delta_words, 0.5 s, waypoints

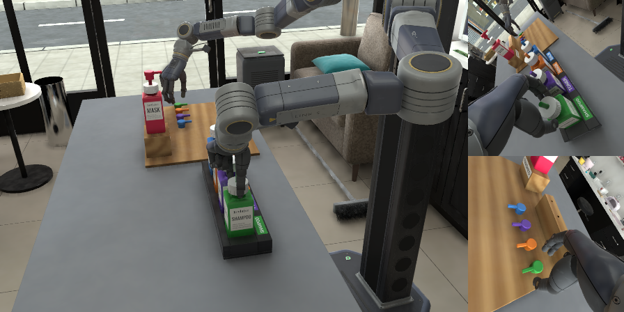R -229 570 1563, 0 100 0, -53 0 -85, 53, tips 15 13 124, 24 81 125, 6 81 125, -10 40 66, -22 39 59. L -9 477 789, 0 100 0, 17 0 -99, 44, tips 16 -16 124, 24 -75 125, 6 -76 126, -10 -43 57, -22 -41 52. Base. Camera 627, -2 46 89, 100 3 0

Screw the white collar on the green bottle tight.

R right 0 ccw 1t500500500i500500500r500500499l501501499 L right 1 ccw 52 open 4t500501500i500497500m500497500r500502508l501502507 B500500500
